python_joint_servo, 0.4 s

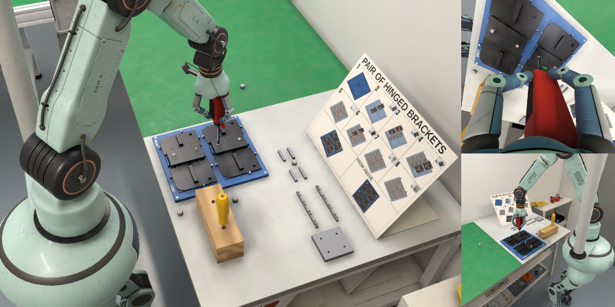R joints -30 24 115 -6 35 33, 391 221 964, 4 1 -100, 100 2 4, 34, tips 0 -17 144, 23 14 145, -29 10 146. Torso joints 310. Base. Camera 72 -754 1927, 24 63 -74, 93 -36 -1
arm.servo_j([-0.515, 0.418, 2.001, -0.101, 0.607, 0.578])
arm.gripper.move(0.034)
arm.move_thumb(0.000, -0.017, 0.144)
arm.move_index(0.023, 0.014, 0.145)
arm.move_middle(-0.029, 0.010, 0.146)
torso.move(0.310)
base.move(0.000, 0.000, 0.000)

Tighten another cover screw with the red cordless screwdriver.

arm.servo_j([-0.517, 0.414, 1.991, -0.103, 0.633, 0.657])
arm.gripper.move(0.020)
arm.move_thumb(0.002, -0.012, 0.142)
arm.move_index(-0.013, 0.007, 0.125)
arm.move_middle(0.009, -0.002, 0.124)
